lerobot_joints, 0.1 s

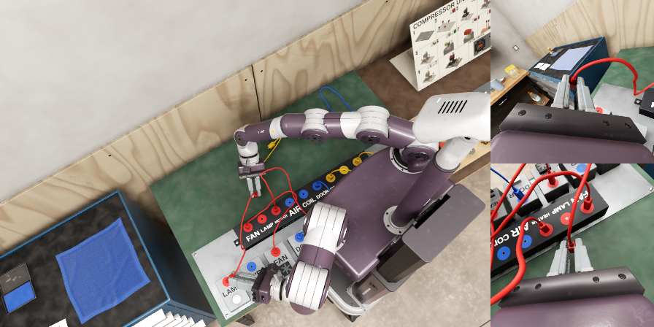R joints -39 67 25 34 -138 -74 -131, 358 236 89, -56 38 -74, 52 85 4, 15. L joints 120 18 42 130 -82 -81 133, 139 489 255, 79 58 -18, 38 -70 -60, 15. Torso joints 798. Base. Camera -119 465 1554, 37 -17 -91, -64 -76 -12
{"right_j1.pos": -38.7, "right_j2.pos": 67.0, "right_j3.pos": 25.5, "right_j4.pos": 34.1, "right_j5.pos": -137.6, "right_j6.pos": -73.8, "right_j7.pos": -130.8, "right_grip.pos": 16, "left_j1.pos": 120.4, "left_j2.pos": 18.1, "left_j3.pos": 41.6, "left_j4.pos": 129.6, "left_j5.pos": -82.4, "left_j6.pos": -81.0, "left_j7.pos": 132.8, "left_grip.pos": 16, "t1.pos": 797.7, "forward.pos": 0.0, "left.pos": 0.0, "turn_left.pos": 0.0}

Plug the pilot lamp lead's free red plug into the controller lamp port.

{"right_j1.pos": -38.9, "right_j2.pos": 70.2, "right_j3.pos": 23.3, "right_j4.pos": 32.1, "right_j5.pos": -136.6, "right_j6.pos": -77.1, "right_j7.pos": -131.6, "right_grip.pos": 0, "left_j1.pos": 120.1, "left_j2.pos": 26.5, "left_j3.pos": 40.1, "left_j4.pos": 126.3, "left_j5.pos": -80.3, "left_j6.pos": -71.9, "left_j7.pos": 144.3, "left_grip.pos": 0, "t1.pos": 797.7, "forward.pos": 0.1, "left.pos": 0.0, "turn_left.pos": 0.0}
